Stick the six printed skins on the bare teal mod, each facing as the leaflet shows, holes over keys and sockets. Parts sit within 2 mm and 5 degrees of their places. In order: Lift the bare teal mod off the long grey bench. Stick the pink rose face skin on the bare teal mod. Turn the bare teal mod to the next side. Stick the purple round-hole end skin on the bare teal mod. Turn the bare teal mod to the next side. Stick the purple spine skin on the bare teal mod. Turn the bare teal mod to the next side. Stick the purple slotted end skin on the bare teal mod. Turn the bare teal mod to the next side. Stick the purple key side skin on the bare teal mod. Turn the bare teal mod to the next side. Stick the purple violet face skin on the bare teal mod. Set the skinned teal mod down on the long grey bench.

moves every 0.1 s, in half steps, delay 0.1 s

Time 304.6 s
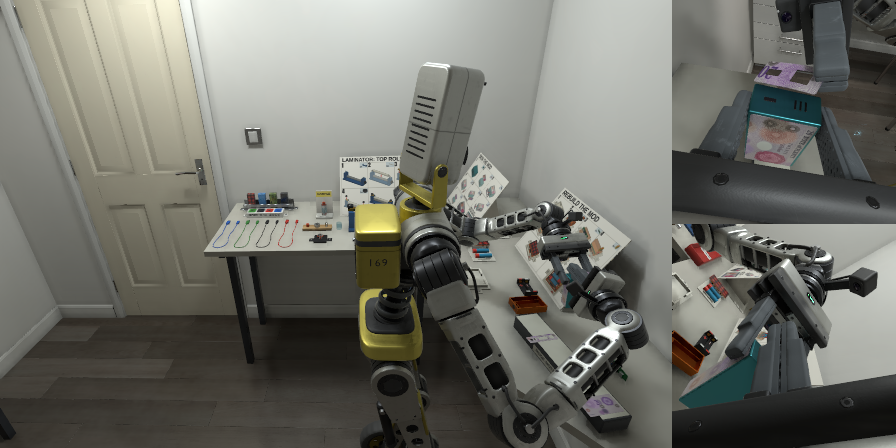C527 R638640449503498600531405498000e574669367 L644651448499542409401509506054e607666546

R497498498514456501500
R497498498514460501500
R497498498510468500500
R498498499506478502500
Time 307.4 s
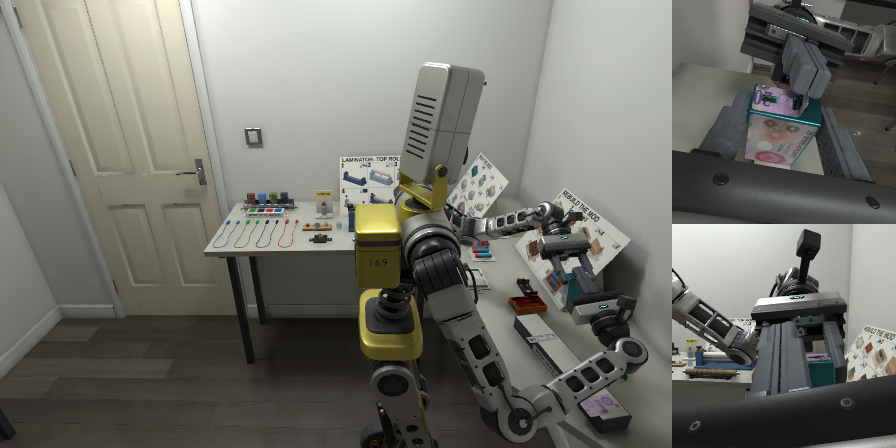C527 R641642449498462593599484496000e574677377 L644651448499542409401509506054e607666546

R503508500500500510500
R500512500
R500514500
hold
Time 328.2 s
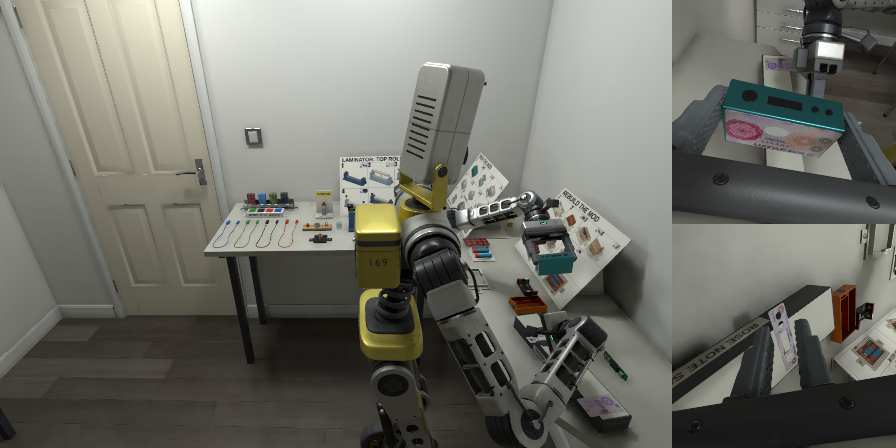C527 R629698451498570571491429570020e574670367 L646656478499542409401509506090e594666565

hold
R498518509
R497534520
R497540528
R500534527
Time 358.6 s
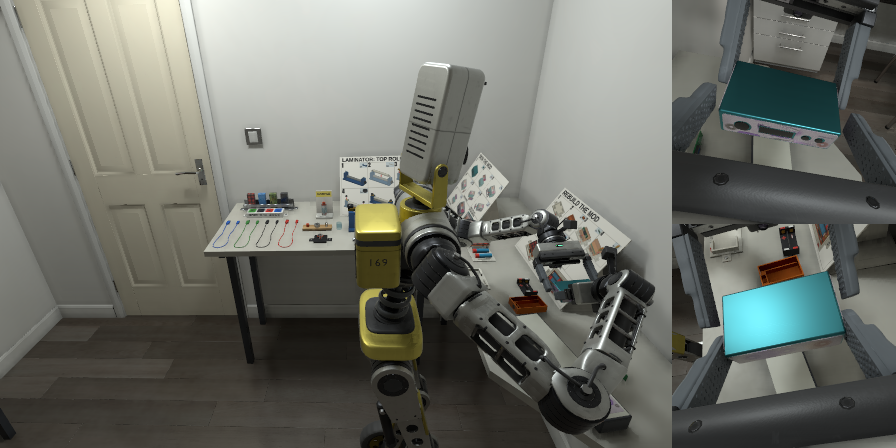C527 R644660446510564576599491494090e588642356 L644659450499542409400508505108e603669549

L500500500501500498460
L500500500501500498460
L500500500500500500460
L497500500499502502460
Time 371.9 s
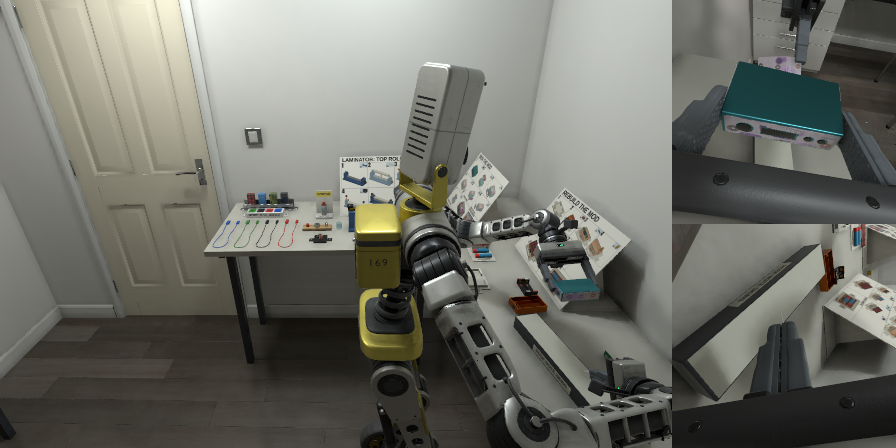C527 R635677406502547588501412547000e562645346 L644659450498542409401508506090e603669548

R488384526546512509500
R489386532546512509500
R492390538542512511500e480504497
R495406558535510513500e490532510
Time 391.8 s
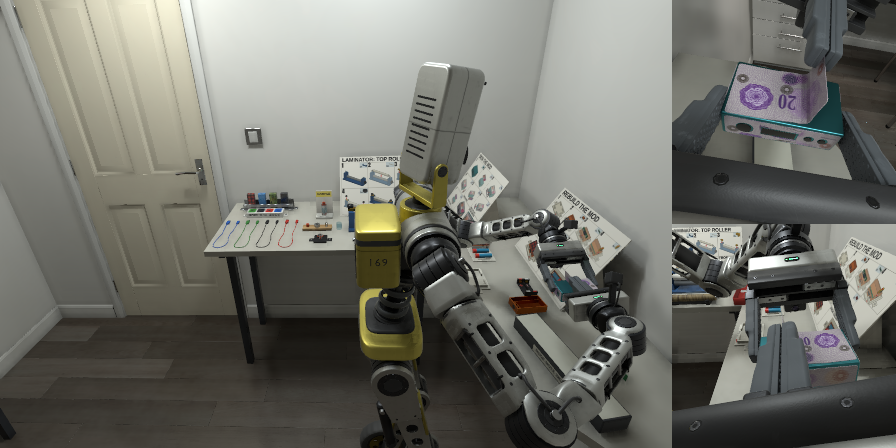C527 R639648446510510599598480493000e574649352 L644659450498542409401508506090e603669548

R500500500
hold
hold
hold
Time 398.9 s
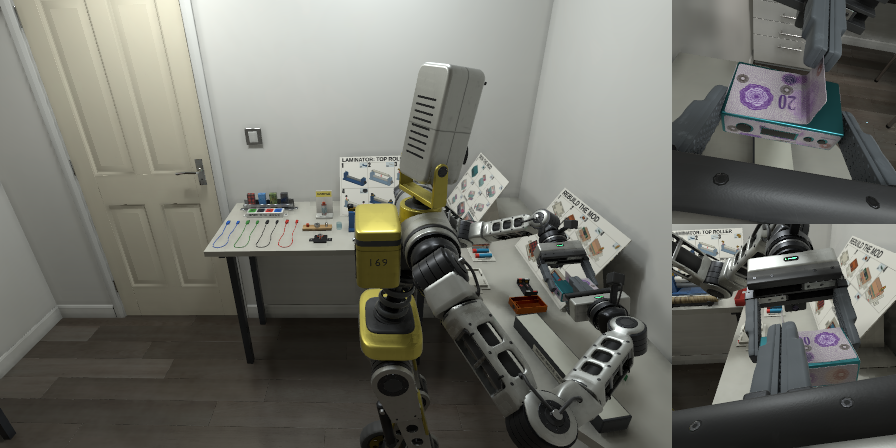C527 R639648446509510599598481493000e574649352 L644659450498542409401508506090e603669548

R503510500499500512500
R503512500500500510500
R503516500500500510500
R503520500499500512500
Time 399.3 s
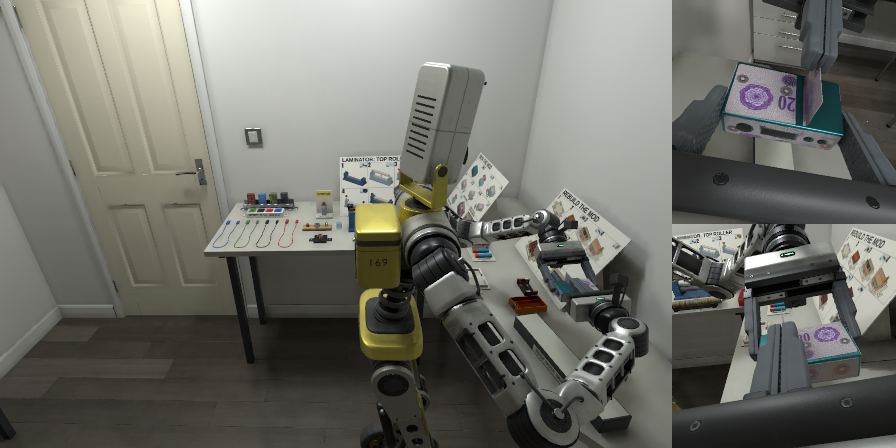C527 R640650446508510599599489493000e575649352 L644659450499543410401508506090e603669548

R503524500497500510500
R503526500497500508500
hold
R500520500498500503518
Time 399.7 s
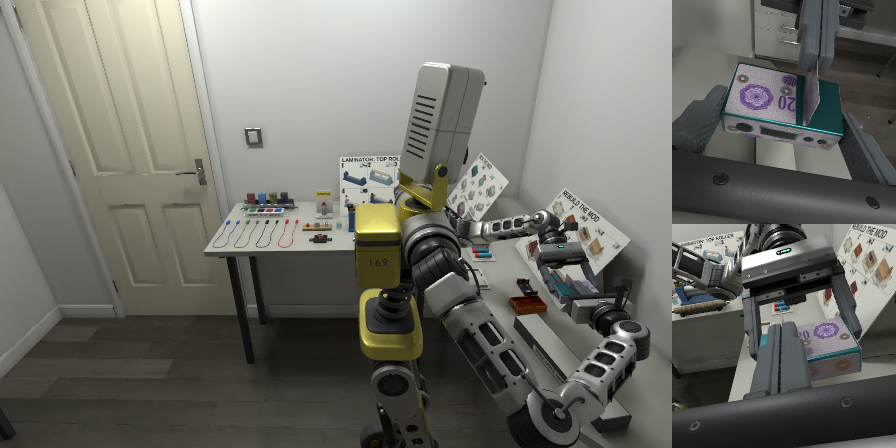C527 R640651446507510599600494493000e575650353 L645660451499545411401509506090e603669548

R500516500
R499514502495500504540
R504510501496502502533
R502504501496502502522
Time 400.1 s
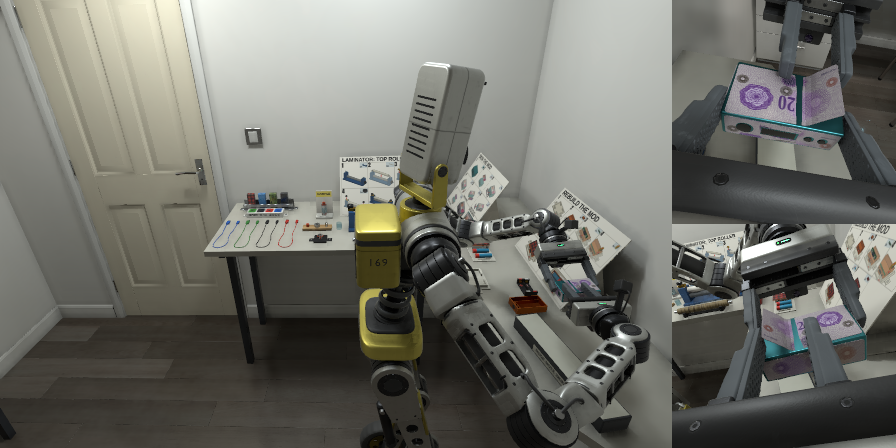C527 R640653446507510599600496493052e575650353 L644659450499543410401508506090e603669548

R500504500
R498504499498500503500
hold
R502504501
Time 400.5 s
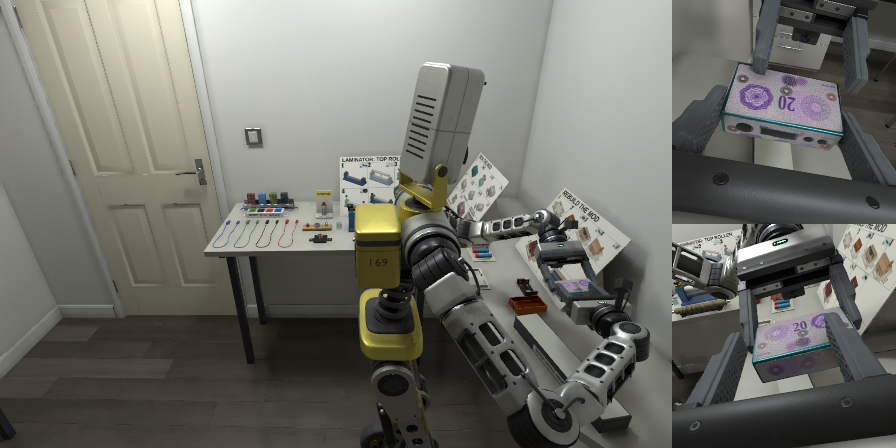C527 R640653446507511599600496493067e575650353 L644659450498543410400508506090e603669548

R502500511498500503500
R501498518
R494504515498500503500
R485510507
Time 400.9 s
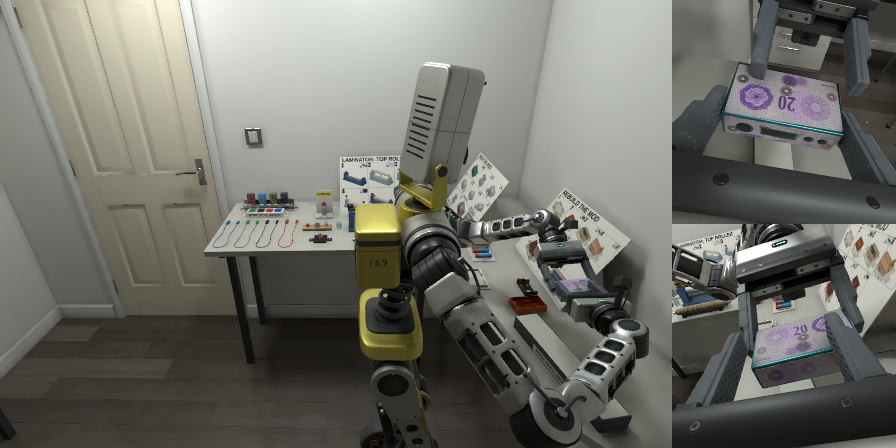C527 R641652448507512599600497493067e577650353 L644658450498542409401508506090e603669548

R474512501
R466510500e477490483
R460508500e475490484
R460508500e473492485
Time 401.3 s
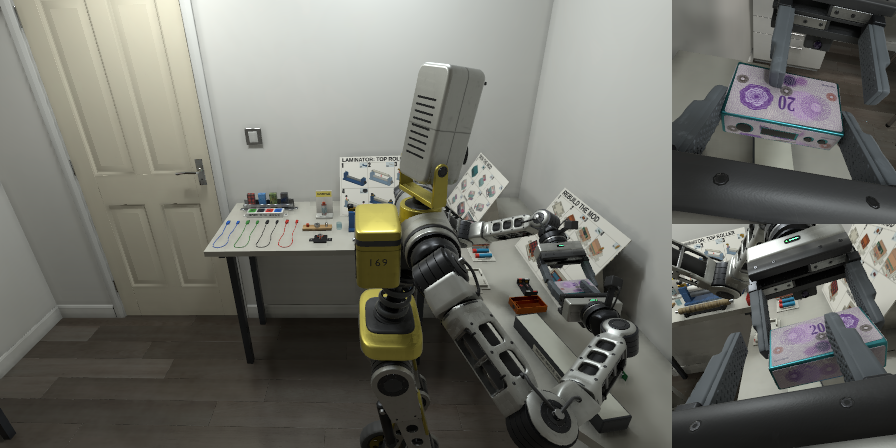C527 R636653449507512599600498493067e574649352 L644659450498543410400508506090e603669548

R462508502e476486485
R464504498e476486485
R476492485e478484486
R492480467500500503504e480474483
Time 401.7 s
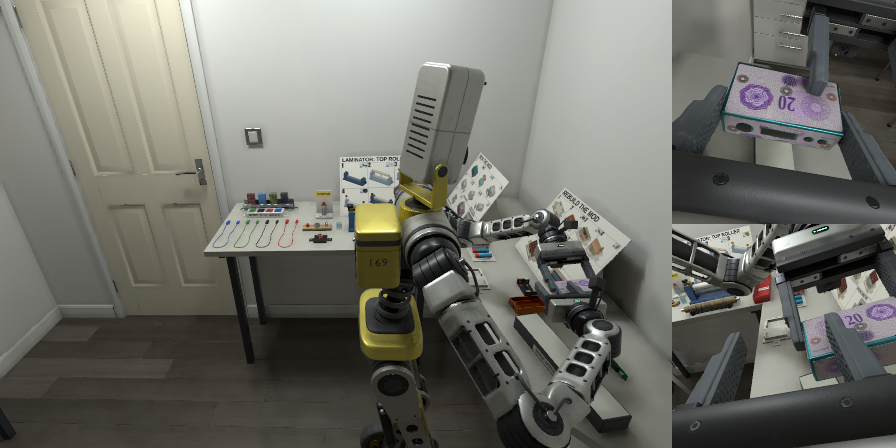C527 R628654449507512599600498493067e568647349 L644659450499543410401509506090e603669548

R499472440e473466480 L500502500500500500500
R501472424e464466478
R500482446e475478487
Re492494497
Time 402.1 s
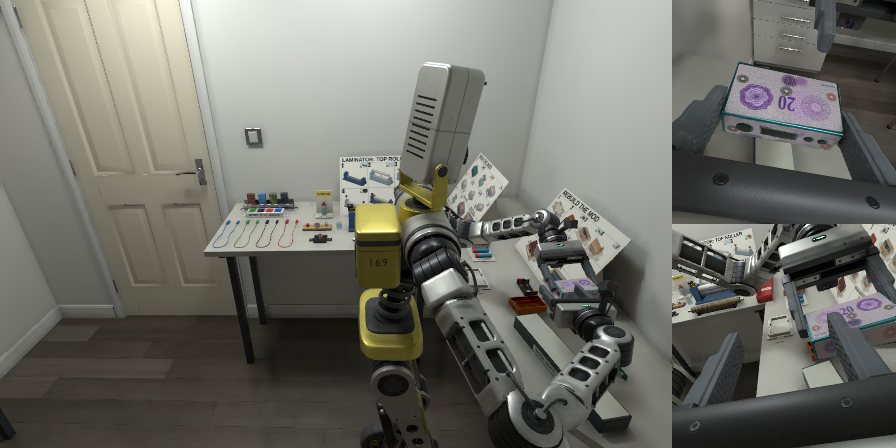C527 R627649438507512599600499493071e562641344 L644658450499542409401509506090e603669548

R500498500
hold
hold
hold
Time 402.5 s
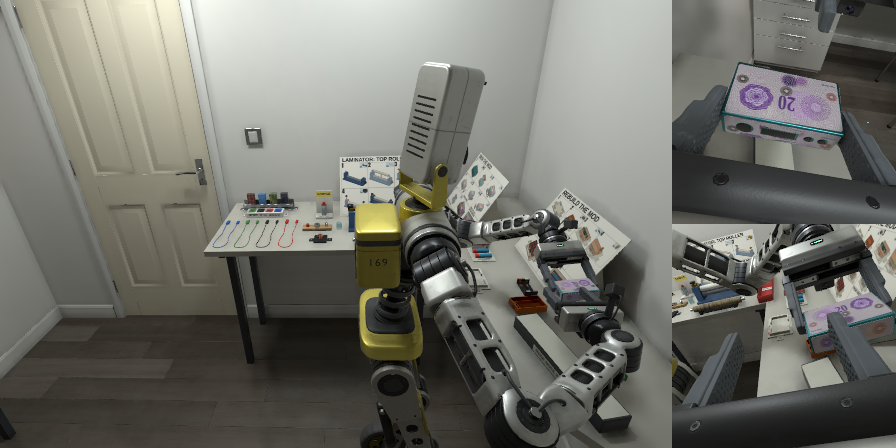C527 R627648435507512599600499493071e561640344 L644659450499542409401509506090e603669548

hold
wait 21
R499496487500500500503e493504500 L499518502499498502500
R499494474500500500505e487502498 L497540500500494503500
R499490464e482494494 L496566499499492504500
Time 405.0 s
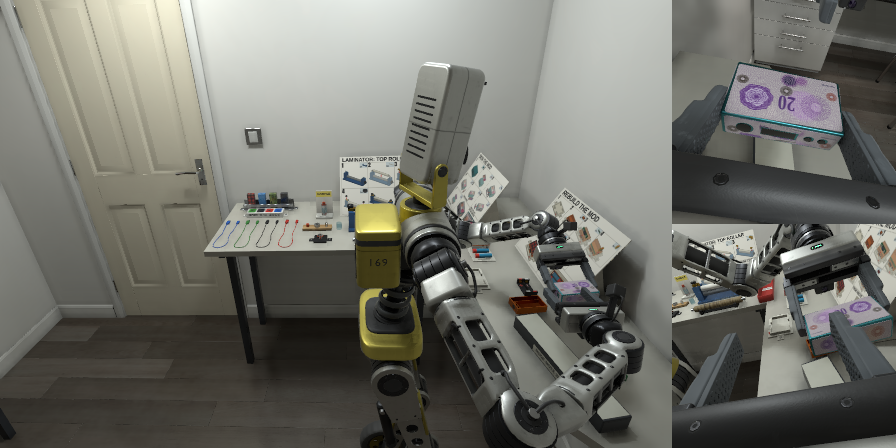C527 R627647434507512599600499493076e560640344 L644661450499542409400508505090e602670548

R497488460500500500503e481494496 L496586499499488504500
R498488459e481496496 L496602499499486504500
R497490460e482496497 L496606499499486504500
R498490466e487496498 L496604499500486507500
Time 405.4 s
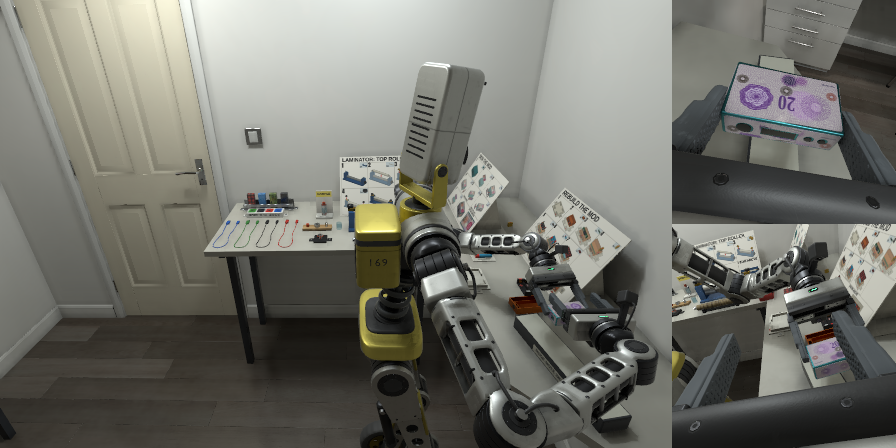C527 R626645425507512599600499493079e556639343 L643680450506542409400505496090e593677549

R497492473e491496498 L496596499500488507500
R499496484 L497578500499492504500
R501498496 L497556500
L499538502500498500500
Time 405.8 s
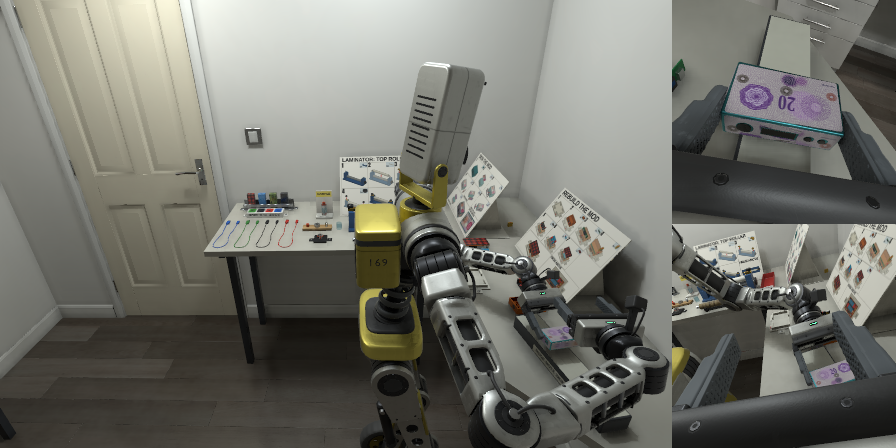C527 R626643420507512599600499493079e554638342 L642700450511542410401501488090e583683548

L500526500
L500514500
hold
hold
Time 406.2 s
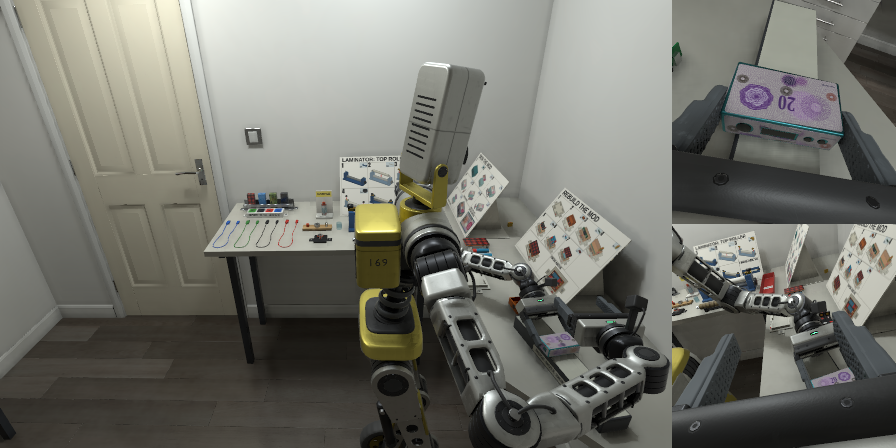C527 R626643420507512599600499493079e554638342 L642704450511542410401501488090e582683547

hold
hold
L500498500
L500496500
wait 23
L500502500
L500502500500500500518
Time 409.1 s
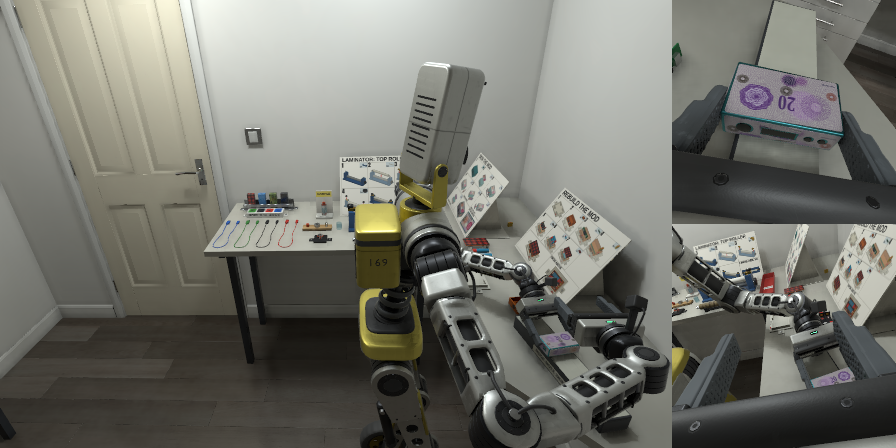C527 R626643421507512599600499493079e554638342 L642704450511542410401501488090e582683547

hold
hold
hold
L500500503
L497494518
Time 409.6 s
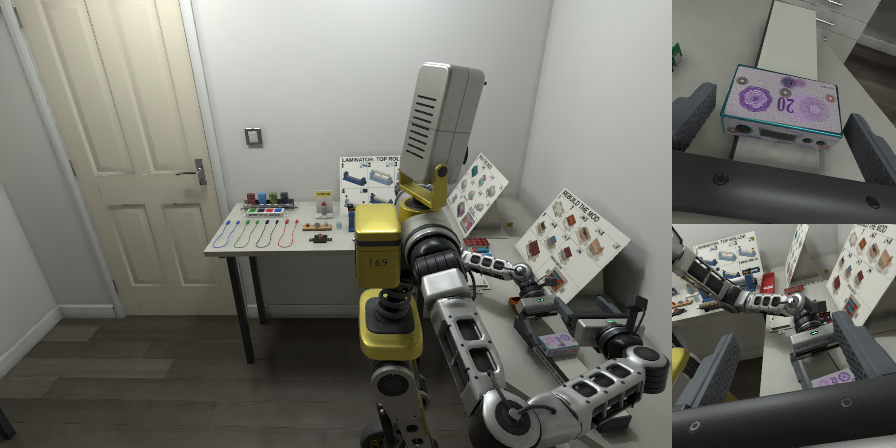C527 R626643421507512599600499493079e554638342 L642704450511542410401501488108e582683547

L494484535
L491466556
L492448568
L492436566
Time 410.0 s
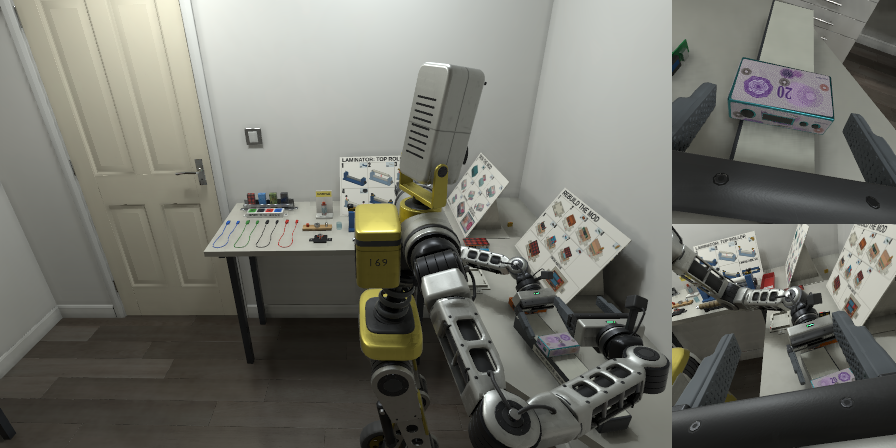C527 R626643420507512599600499493079e554638342 L641700457511542410401501488108e580682553

L491432553
L493444537
L498462523
L499482512
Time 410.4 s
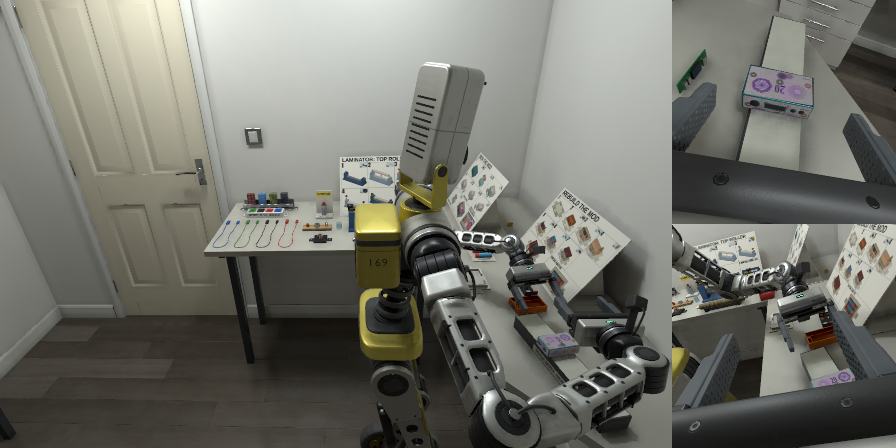C527 R626643421507512599600499493079e554638342 L640687469512542410401501488108e579676564

hold
hold
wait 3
L500502500
hold
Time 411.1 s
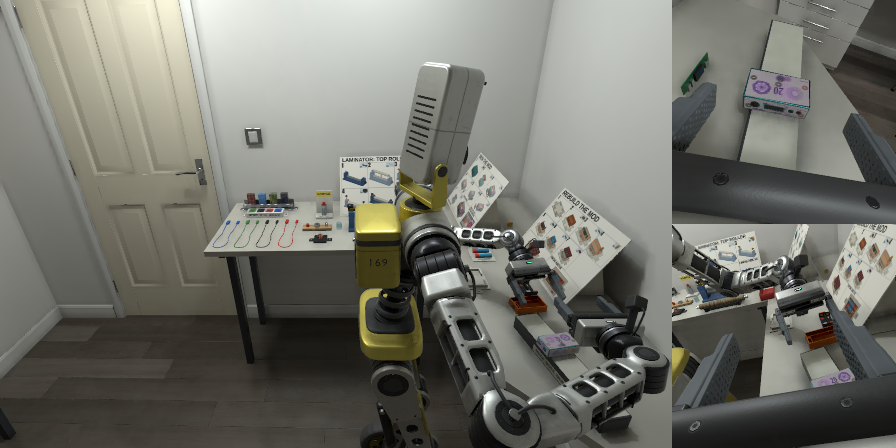C527 R626643421507512599600499493079e554638342 L640685470511542410401501488108e579675566

hold
hold
hold
hold
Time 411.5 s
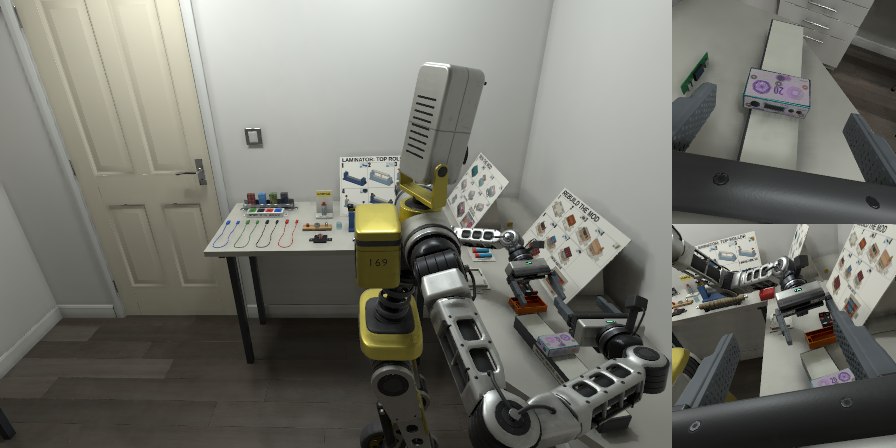C527 R626643421507512599600499493079e554638342 L640685470511542410401501488108e579675566

hold
hold
hold
hold
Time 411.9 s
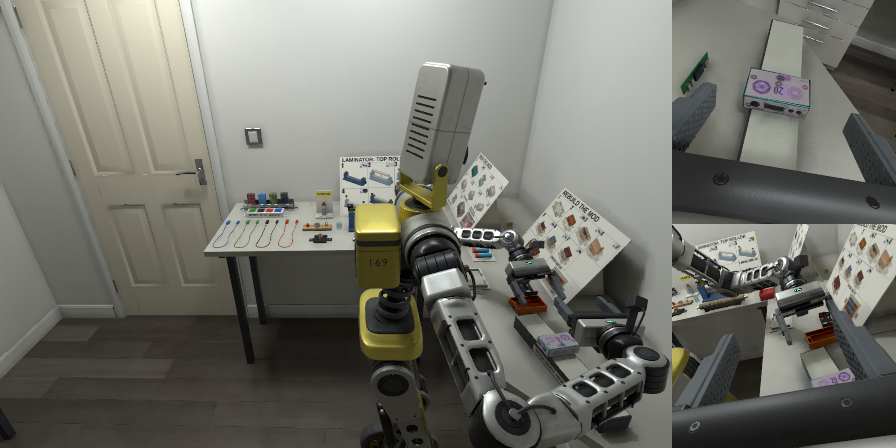C527 R626643421507512599600499493079e554638342 L640685470511542410401501488108e579675566

done
